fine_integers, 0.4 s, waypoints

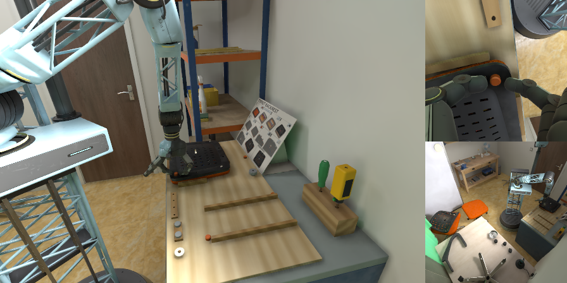R 135 483 60, -4 -3 -100, -81 -58 5, 26, tips 0 -26 158, 30 124 157, 0 23 160, -30 125 157. Base. Camera 798 -8 588, -60 68 -43, 77 64 -5
13497,48263,6020,27591,-14165,-338,2597,0,-2582,15762,3034,12429,15742,0,2345,16011,-3034,12467,15704,0,0,0

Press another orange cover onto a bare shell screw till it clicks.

14067,47987,7092,27386,-14671,-237,2708,0,-2683,15765,3034,12464,15730,0,2373,15936,-3034,12593,15562,4,7,-1
